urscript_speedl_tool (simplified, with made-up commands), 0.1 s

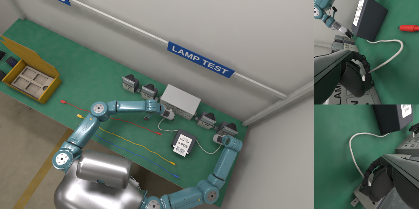R 495 1256 251, 58 79 20, -78 48 40, 0, tips 18 37 107, 20 52 109, 7 45 62. L 160 1258 414, 19 90 39, -90 0 44, 0, tips 20 -38 106, 24 -50 108, 7 -45 62. Base. Camera 1289, 6 93 35, 100 -6 0

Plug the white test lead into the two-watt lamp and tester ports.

right: speedl(in_tool([0.000, 0.000, 0.000, 0.00, 0.00, 0.00]), a=5)
right: rq_move(255)
right: set_thumb([0.000, 0.000, 0.000])
right: set_index([0.000, 0.000, 0.000])
right: set_middle([0.000, 0.000, 0.000])
left: speedl(in_tool([0.000, 0.000, 0.000, 0.00, 0.00, 0.00]), a=5)
left: rq_move(255)
left: set_thumb([0.000, 0.000, 0.000])
left: set_index([0.000, 0.000, 0.000])
left: set_middle([0.000, 0.000, 0.000])
set_base([-0.005, 0.000, -0.01])
